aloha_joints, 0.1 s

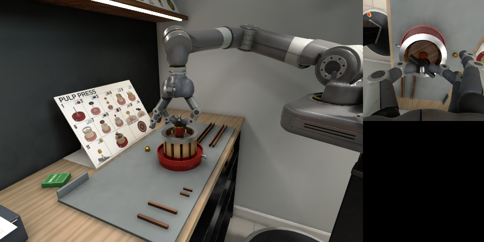R joints 14 76 91 109 -109 104 30, 441 339 162, 0 -1 -100, 85 53 0, 23, tips 0 -27 158, 30 94 177, 0 20 160, -30 97 176. Torso joints 798. Base. Camera -89 778 429, 71 -61 -35, -65 -76 -2
[0.248, 1.326, 1.581, 1.905, -1.908, 1.820, 0.520, 0.15, 0.000, -0.027, 0.158, 0.030, 0.094, 0.177, 0.000, 0.020, 0.160, -0.030, 0.097, 0.176, 0.798, 0.000, 0.000, 0.000]

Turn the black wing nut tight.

[0.249, 1.309, 1.595, 1.900, -1.892, 1.832, 0.517, 0.19, 0.000, -0.031, 0.157, 0.030, 0.094, 0.177, 0.000, 0.023, 0.159, -0.030, 0.098, 0.176, 0.798, 0.000, 0.000, 0.000]
